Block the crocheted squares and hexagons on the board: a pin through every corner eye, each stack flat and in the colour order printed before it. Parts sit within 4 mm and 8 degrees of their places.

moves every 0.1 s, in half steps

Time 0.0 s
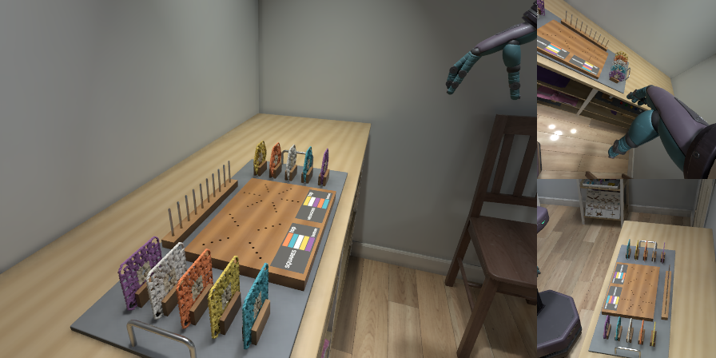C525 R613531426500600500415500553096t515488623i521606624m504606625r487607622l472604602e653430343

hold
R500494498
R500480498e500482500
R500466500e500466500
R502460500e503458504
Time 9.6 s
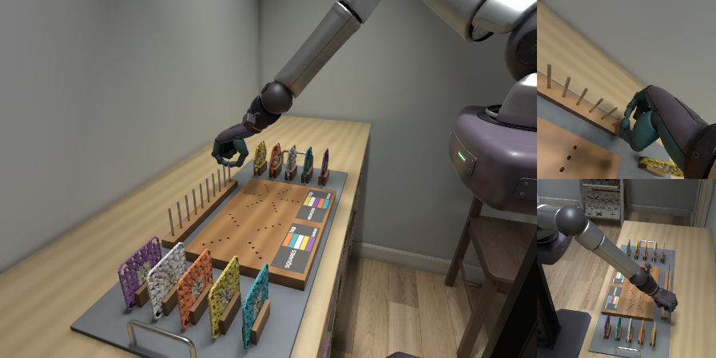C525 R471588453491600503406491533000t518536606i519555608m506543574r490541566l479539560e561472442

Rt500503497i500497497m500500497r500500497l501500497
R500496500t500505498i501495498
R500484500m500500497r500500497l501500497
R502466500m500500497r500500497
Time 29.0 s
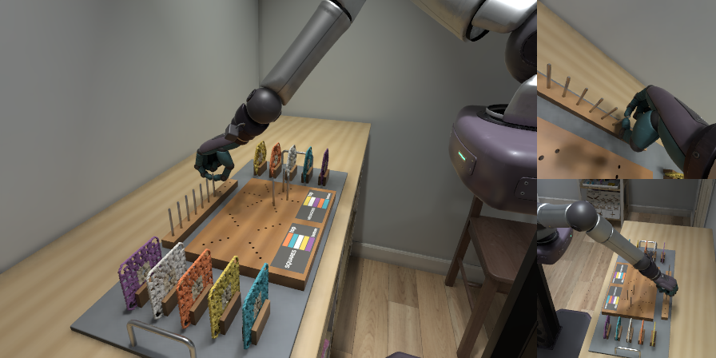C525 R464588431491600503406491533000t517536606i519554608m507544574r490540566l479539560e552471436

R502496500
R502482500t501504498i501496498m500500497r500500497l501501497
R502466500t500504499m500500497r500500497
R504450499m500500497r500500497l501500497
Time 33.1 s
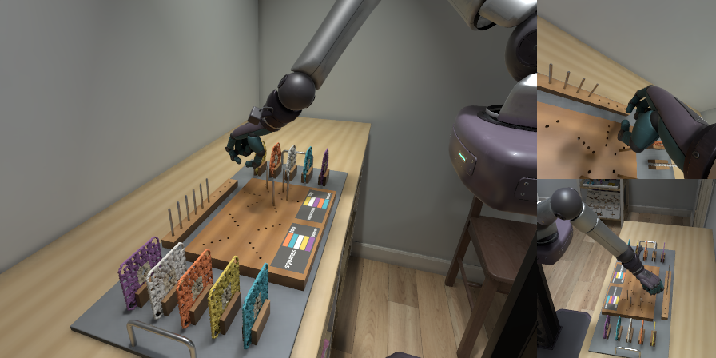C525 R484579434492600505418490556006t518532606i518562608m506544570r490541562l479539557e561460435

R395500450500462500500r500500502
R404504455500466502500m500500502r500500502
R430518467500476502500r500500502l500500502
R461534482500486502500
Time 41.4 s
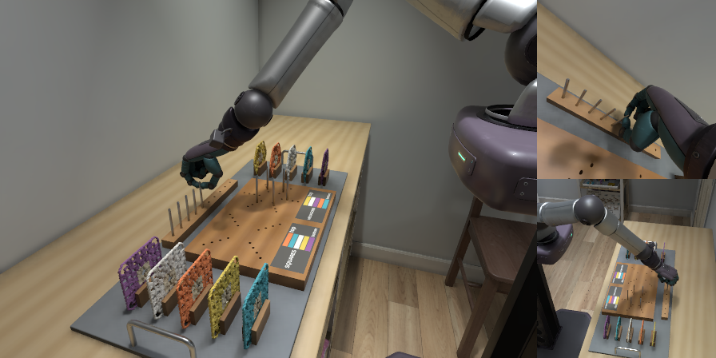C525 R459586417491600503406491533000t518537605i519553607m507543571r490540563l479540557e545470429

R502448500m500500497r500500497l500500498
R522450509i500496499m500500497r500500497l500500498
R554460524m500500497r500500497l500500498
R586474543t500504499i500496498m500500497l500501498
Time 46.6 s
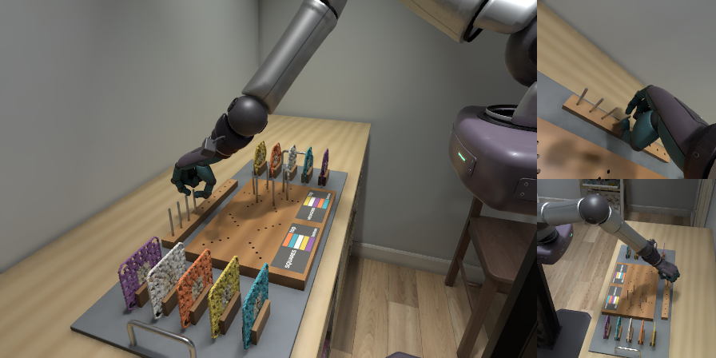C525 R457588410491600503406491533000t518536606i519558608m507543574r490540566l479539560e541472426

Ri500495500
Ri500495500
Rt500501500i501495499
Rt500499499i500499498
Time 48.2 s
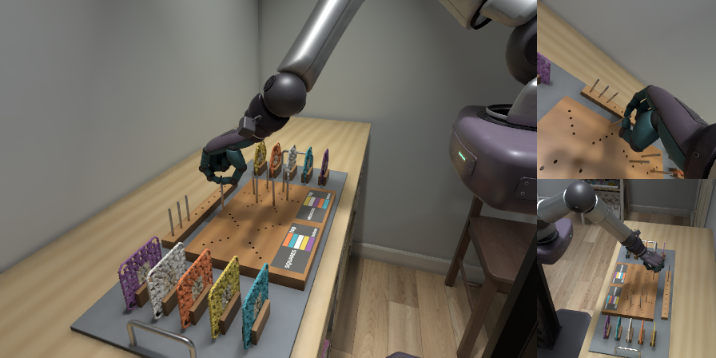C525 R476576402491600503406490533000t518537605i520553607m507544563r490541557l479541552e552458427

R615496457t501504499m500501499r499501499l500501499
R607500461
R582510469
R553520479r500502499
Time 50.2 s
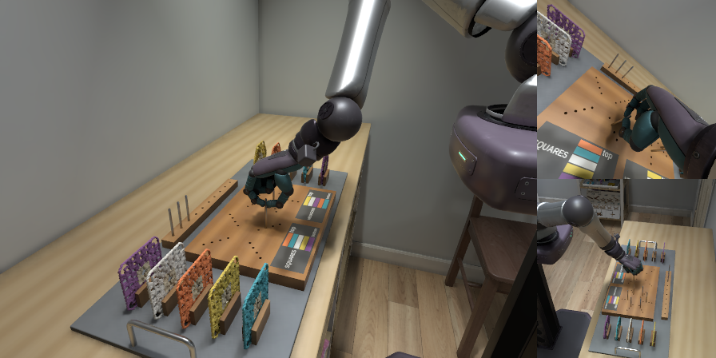C525 R497586395491600503406491533000t518537606i520553607m507545562r490543555l478542551e554467435

Re496506501
hold
hold
R502500500i500497499
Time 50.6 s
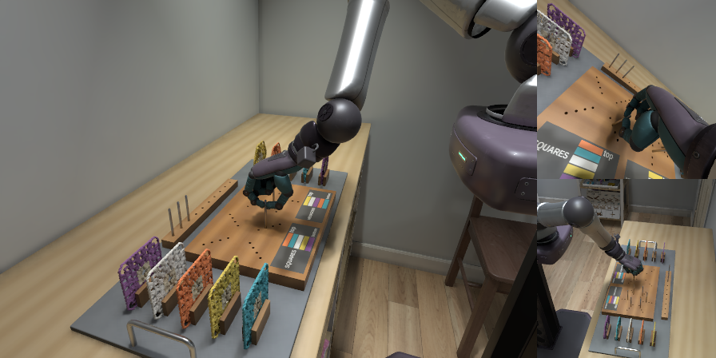C525 R497586395491600503406491533000t518537606i520553607m507545562r490543555l478542551e554468435

R502498500t500501500i500499500
R502482500t500499500i500501500
R498462500t500496500i500503499
R472456504t500495500i500505499
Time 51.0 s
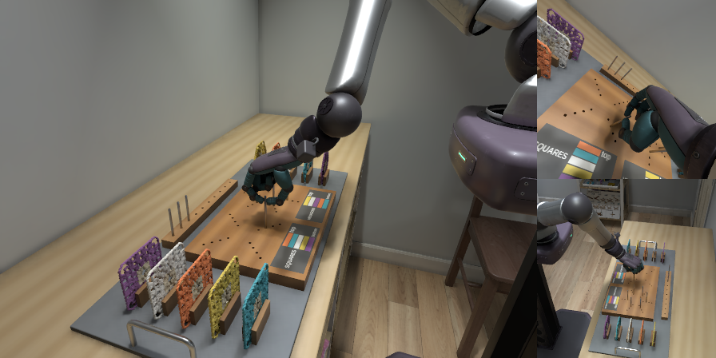C525 R497582395491600503406490533000t518535606i519555607m507545562r490543555l478542551e555465434

R441464511t500494501i499508500m500499505r500498504l500499504
R408480517t500499500i499506500m500498507l500499503
R388490520i499503500m500499509r500498507l501498505e467500473
R378496522t500501500r500499504l500500503
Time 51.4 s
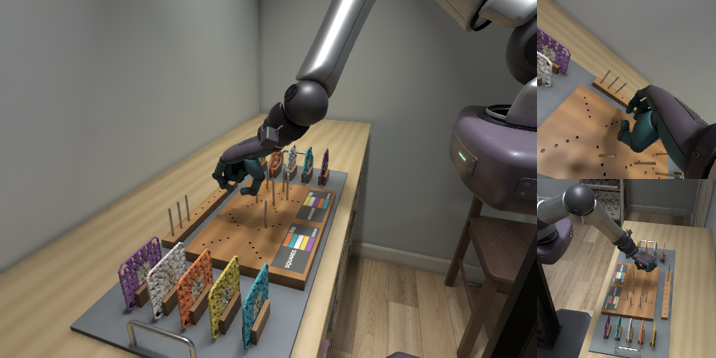C525 R483579398491600503406491533005t518532606i518562607m507543570r490541560l478540554e552460429

R376498522m499501504l500500503
R376498522r500500502l500500502
R386500520r500500502e450524467
R415516516m500500501r500500502l501500501e459536484
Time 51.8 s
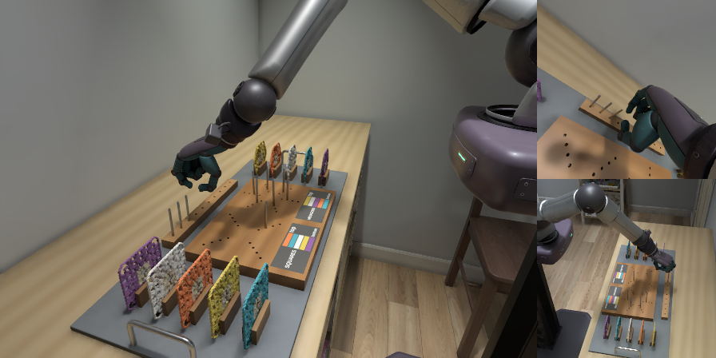C525 R461579402492600503406491533006t518532606i518562607m506544573r490541564l478540558e543463422

R451534510500500502500r500500502l501500501e467546499
R481544505
R494540503l500499501
R500526500
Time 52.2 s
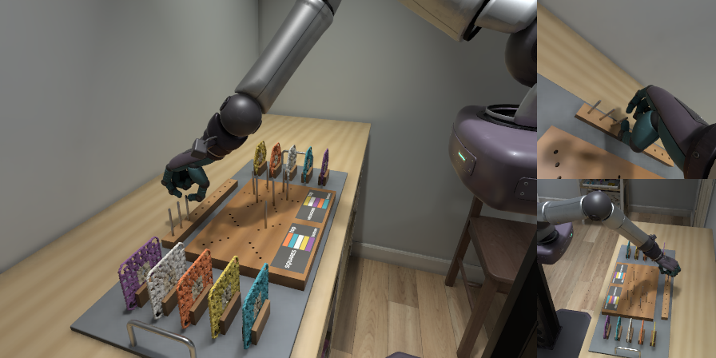C525 R454587403491600503406491533006t518532606i518562607m506543574r490540566l479539559e538471422

R504512499
hold
hold
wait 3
Rt500505500i500496501
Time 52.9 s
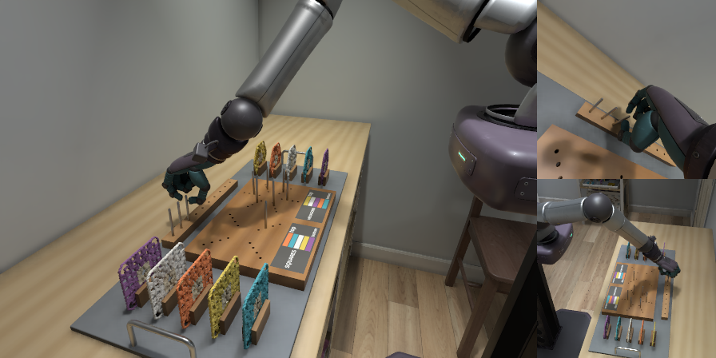C525 R454588403491600503406490533006t518532606i518562607m506543574r490540566l478539559e538472423

hold
Ri501495500
Ri501494500
Rt500501500i501495500
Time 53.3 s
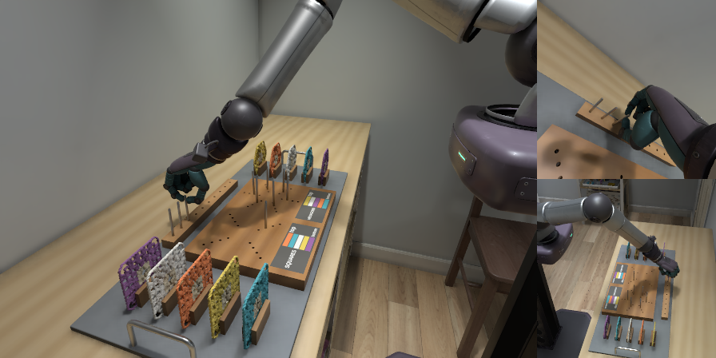C525 R454588403491600503406490533000t518537607i519557608m506543574r490540566l478539559e538472423

Rt500496500i500495500
Rt500499499i500499499
Rt500503497i500498497m500500497r500500497l501501498
R502492500i501497497
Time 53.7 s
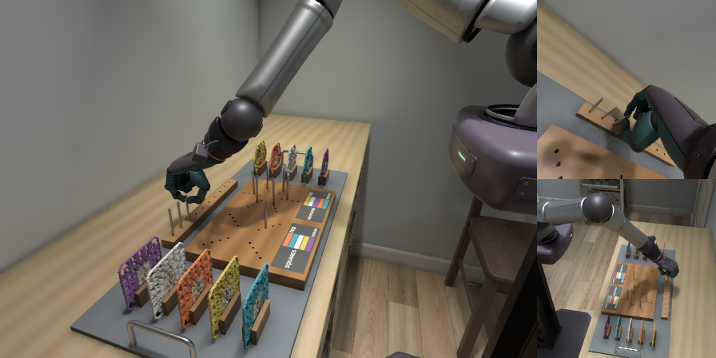C525 R454588403491600503406490533000t518536606i519553607m506543573r490540565l479539559e538472423

R502476500t501504499i501496498m500500497r500500497l501500497
R502460500m500500497r500500497l500500498
R502446500m500500497r500500497l500500498
R520448489t500504499m500500497r500500497l500500498
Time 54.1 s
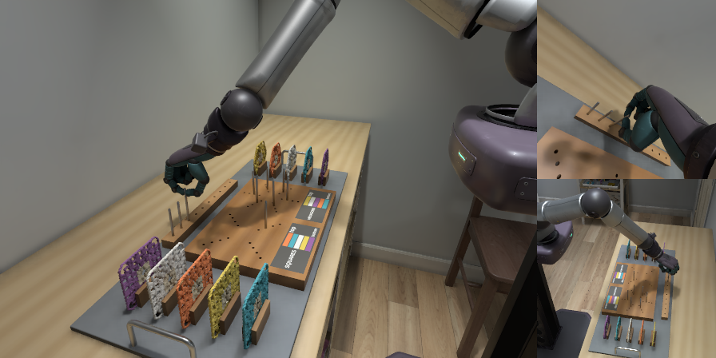C525 R454582403491600503406490533000t518537606i520553607m506544569r490540561l479540556e539467421

R550458468i500496498m500500497r500500497l500501498e526460498
R581474447m500500497l500501498e530468507
R597486436m500500497r500501498l500501498e526476508
R605494433e519480505
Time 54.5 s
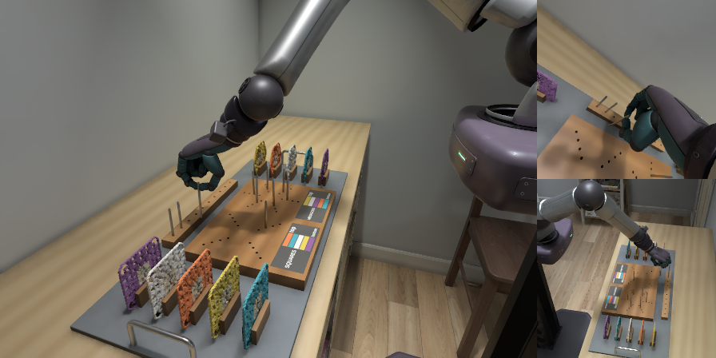C525 R466576395491600503406490533000t517537606i519552607m506544565r490541558l478541553e544461421

R606496428t501504498m500501498r500501498l500501498e512484500
R606498430e508488497
R603496433e501492492
R588502443m500501499r499502499
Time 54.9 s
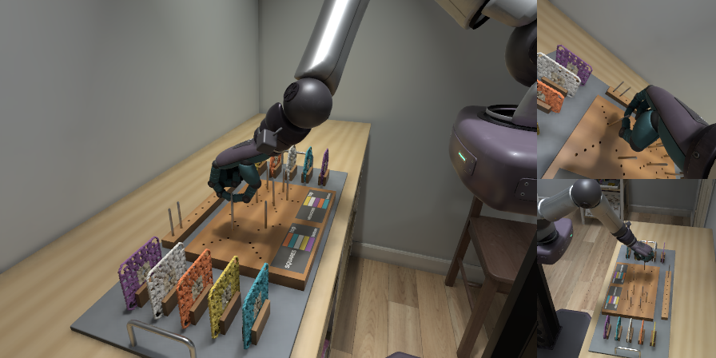C525 R484576383490599503406490533000t518537606i519552607m506545563r490541556l478542551e546458421

R564514457
R537520476i500497499
R517516489t500502499i500498499m500499501r500500501l501500501
R508506497i500498499m500499503r500499503l501499502
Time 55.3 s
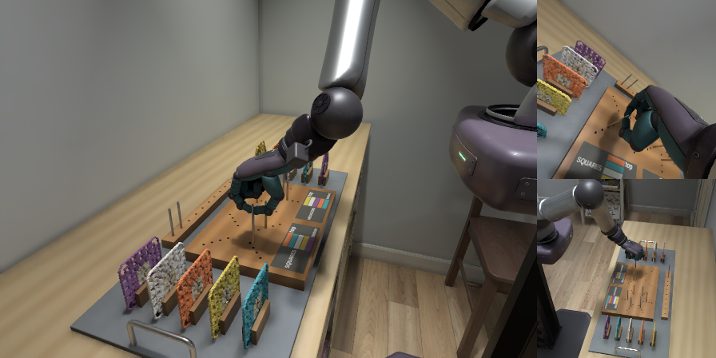C525 R492578377491599503406490533000t518537606i519553608m506545563r490543556l478542551e543461420

Rm500499504r500499503l501499503
Rr500499503
hold
hold
hold
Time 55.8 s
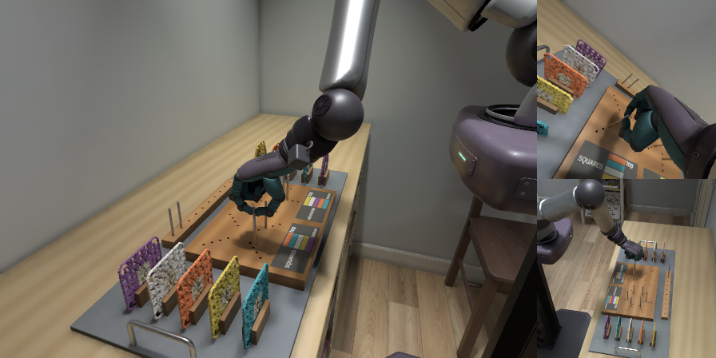C525 R492579377491600503406490533000t518537606i519553608m506544567r490542560l479541554e543461420

R500498502
hold
R503500504
hold
hold
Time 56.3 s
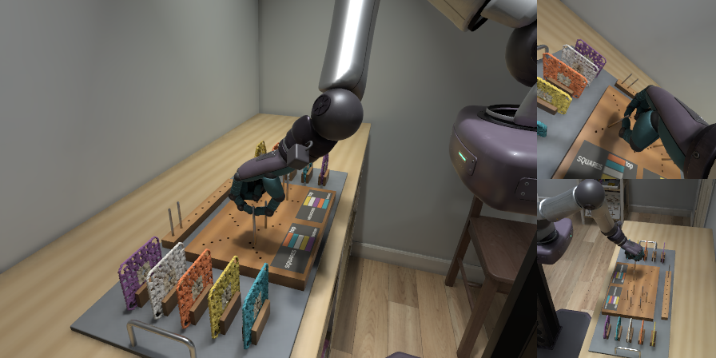C525 R492579377491600503406490533000t518537606i519553608m506544567r490542560l479541554e543461420

R502498500
hold
R497502505
R495506509
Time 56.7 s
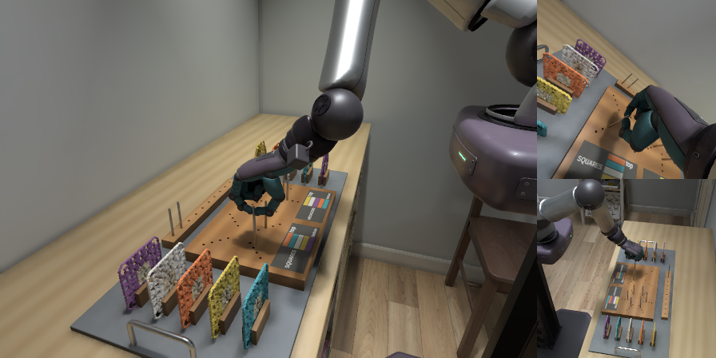C525 R492579377491600503406490533000t518537606i519553608m506544567r490542560l479541554e543461420

R495510509
R499512504
R502512502
R502514500
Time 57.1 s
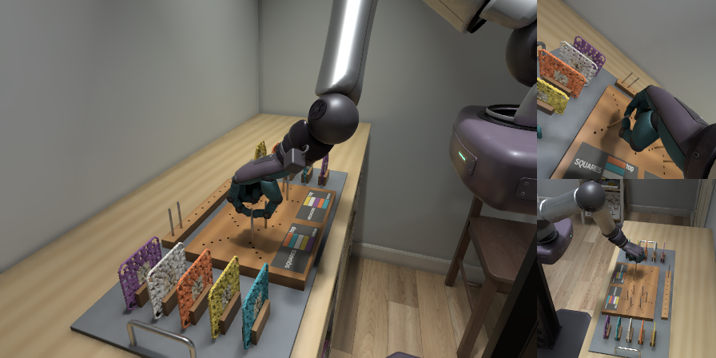C525 R491581378491600503406490533000t518537606i519553608m506544567r490542560l479541554e542463421

R502516500
R502516500
R502516500
R504516499
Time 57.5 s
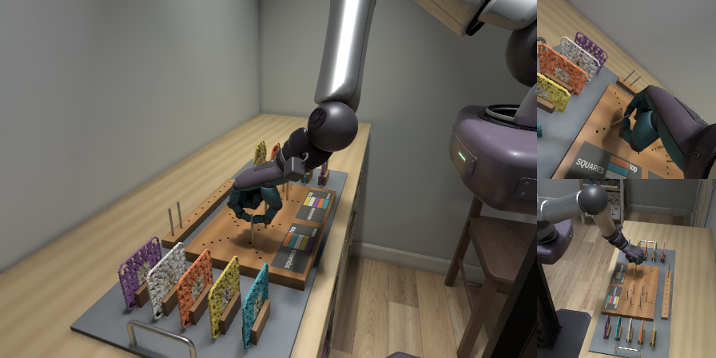C525 R491584378491600503406490533000t518537606i519553608m506544567r490542560l479541554e540466421

hold
hold
R502500500
hold
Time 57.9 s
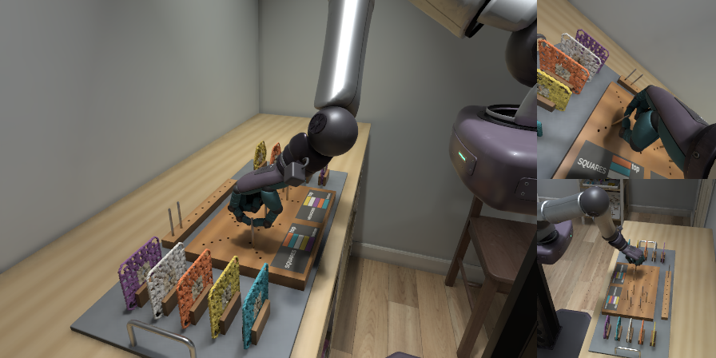C525 R491586378491600503406490533000t518537606i519553608m506544567r490542560l479541554e539467421

hold
R502500500t500501500i500499500m500500501
R502498500t500499500i500499500m500499500
R502480500t500498500i500502500m500500499e511486504
R498462502t500496500i499504499m500500499
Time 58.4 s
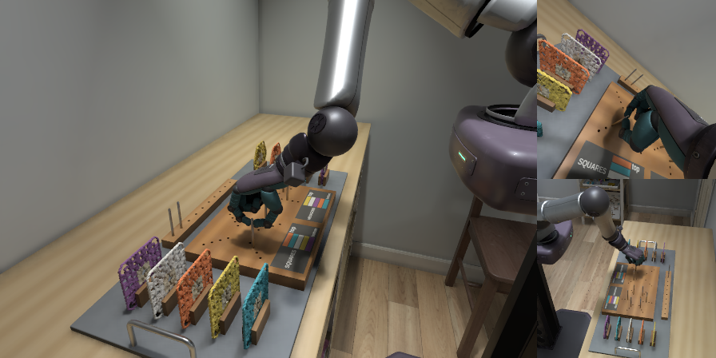C525 R491585378491600503406490533000t517535606i519554608m506543567r490542560l479541554e540467421

R472458515t500494500i499509499m500500502r500500502l500499501
R442468528t500497500i499507500m500499503l500498503
R411482541t500500501m500498504r500500503l500499504
R394492549t500501500m500500505e498502498
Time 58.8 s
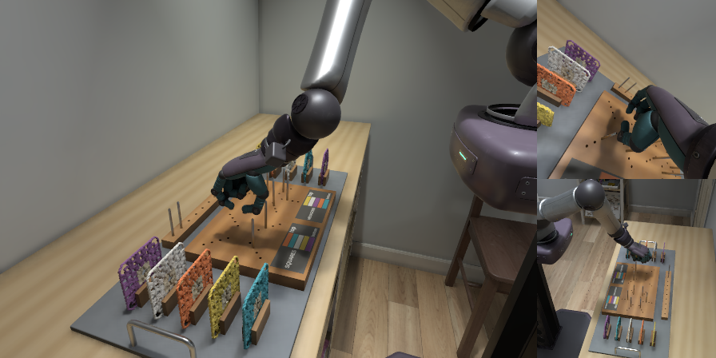C525 R483579382491600503406490533006t517531606i518562608m506542569r490541562l478539557e543461420

R387496553t500501500m500501505r500500502
R385498555m500500502r500500502l501500501
R389498552m500501502
R396502547r500499501l500500501e472528488
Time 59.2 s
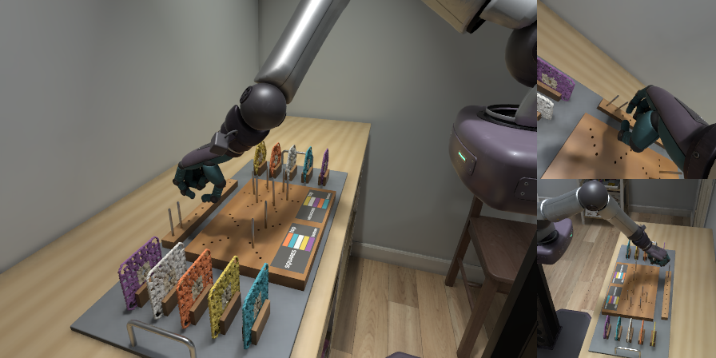C525 R462579392491600503406491533005t517532606i518562608m506543573r490541565l479539559e540463418

R424518534r500499501e473538496
R457534521
R485542508
R496540503
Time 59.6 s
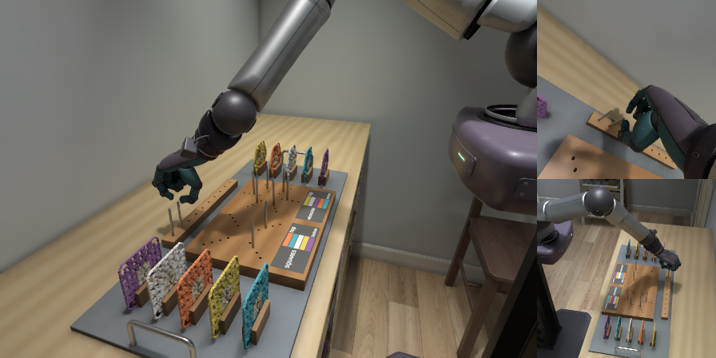C525 R452584396491600503406491533006t517532606i518562608m506544574r490540566l478539559e535470418

R502526500
hold
R502502500
hold
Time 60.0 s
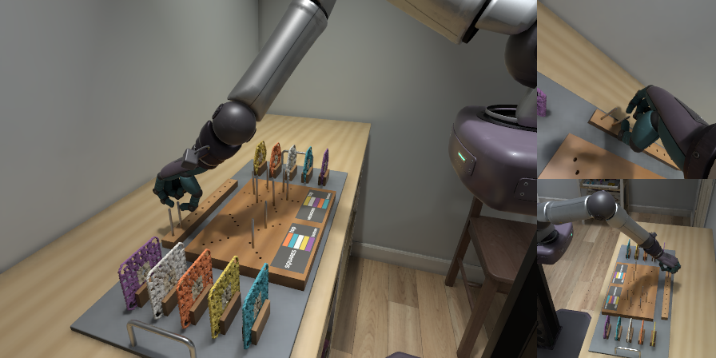C525 R452588396491600503406490533006t517532606i518562608m506544574r490540566l478539559e534473419

hold
Rt500505500i501495500
hold
Ri500495500
Ri500495500
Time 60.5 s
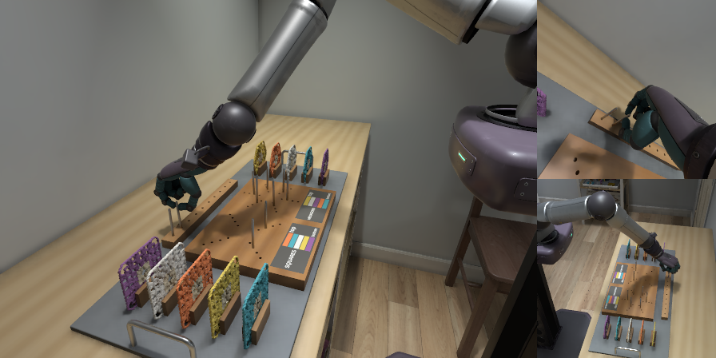C525 R451588396491600503406490533000t517537607i519557608m506544575r490540566l478539559e534473419

Ri500495500
Rt500501500i501495500
Rt500499499i500499499
Rt501502497i501498497m500500497r500500498l501500498
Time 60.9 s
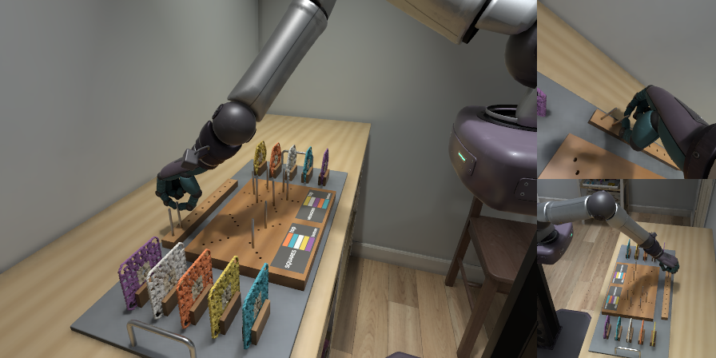C525 R451588396491600503406490533000t517536607i519554609m507544575r490540566l478539559e534473419

R502496502t501503497i501497497r500500497
R502484502t501505498i501496498m500500497r500500497l501500497
R502470502t500504499m500500497r500500497
R502458500m500500497r500500497l501500498
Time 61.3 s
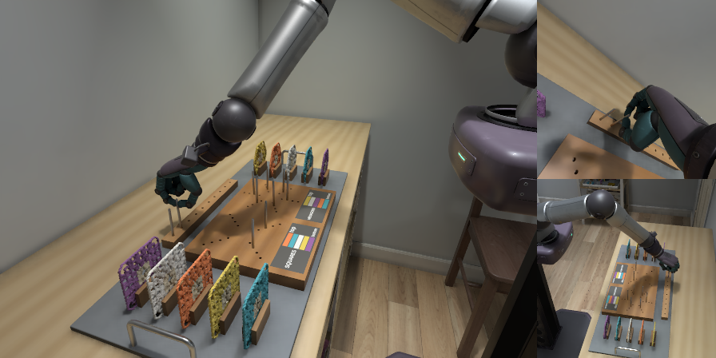C525 R452586396491600503406490533000t518537605i520553607m507544571r490540562l479539556e535471418

R506452501m500500497r500500497l500500498
R531454503m500500497r500500497l500500498e529460505
R560462509m500500497l500500498
R591474512m500500497r500501497l500501498
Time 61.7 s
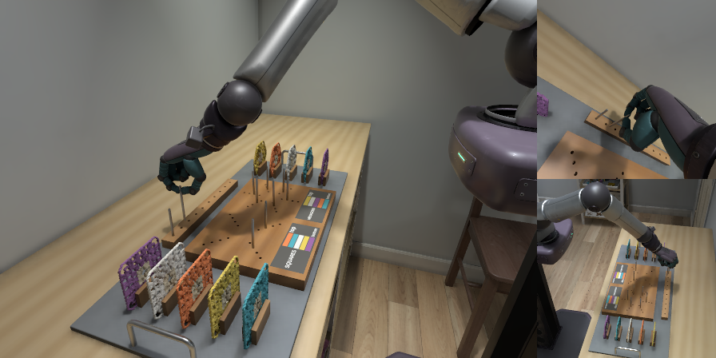C525 R456578397491600503406490533000t518537606i520553607m507544567r490540559l479539554e540464419

R607484513
R612492514m500501497l500501498e560476543
R605498513
R581510511r499501499l500501499
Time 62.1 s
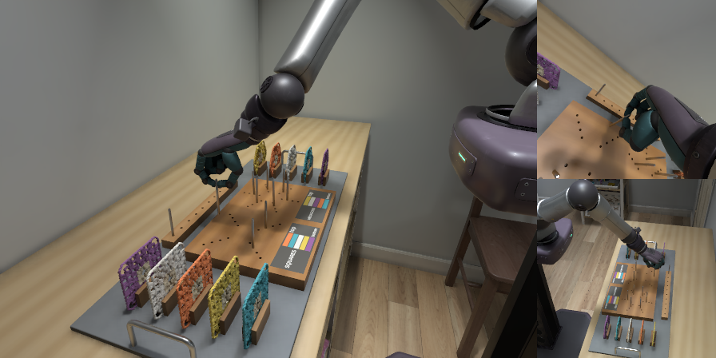C525 R475576399490599503406490533000t518537606i520553607m507545563r490541557l478541551e550459425

R552518506
R525518502
hold
hold
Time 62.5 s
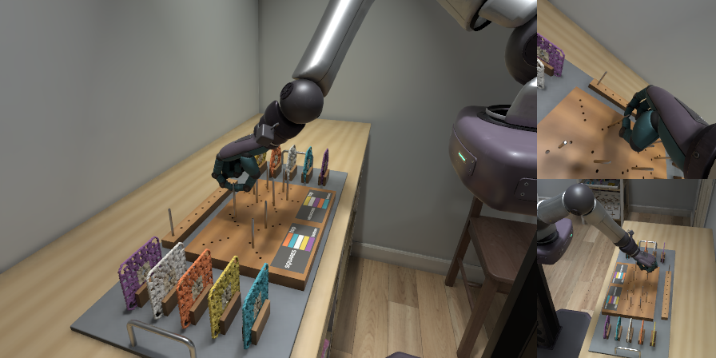C525 R481579400491600503406490533000t518537606i520553607m507545563r490542556l478541551e552460429

R504500499
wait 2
R501502504
R499506506
R499512506
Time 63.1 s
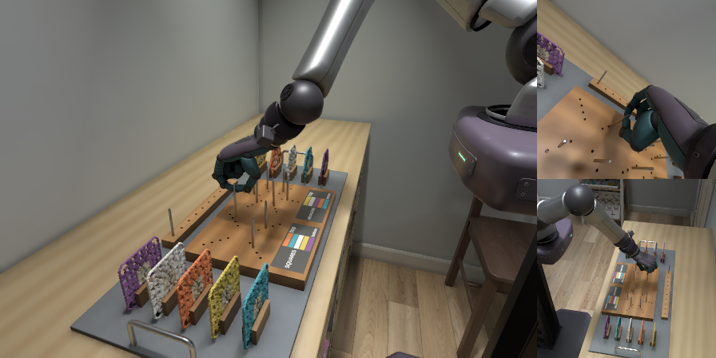C525 R481580400491600503406490533000t518537606i520553607m507545563r490542556l478541551e552461429

R501514504
R500514502
R502512500
R502508500
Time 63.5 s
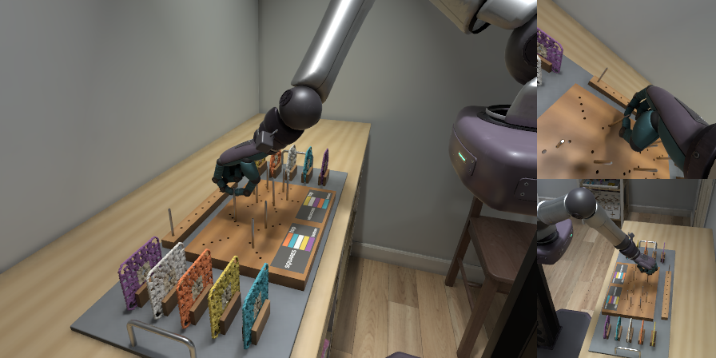C525 R481582401491600503406490533000t518537606i520553607m507545563r490542556l478541551e551463430

R502504500
hold
hold
hold
R502506500
